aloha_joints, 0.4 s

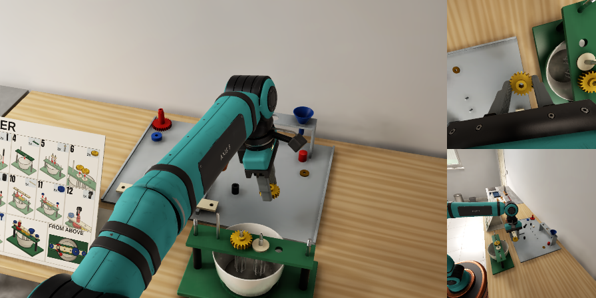R joints 4 -4 99 -12 82 -97, 622 -84 1011, 3 -21 -98, -100 -9 -1, 38. Base. Camera -219 -282 1801, 74 26 -62, 33 -94 0
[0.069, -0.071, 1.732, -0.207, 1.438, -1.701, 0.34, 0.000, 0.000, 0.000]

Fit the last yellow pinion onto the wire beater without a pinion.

[0.121, -0.216, 1.801, -0.211, 1.582, -1.438, 0.31, 0.000, 0.000, 0.000]
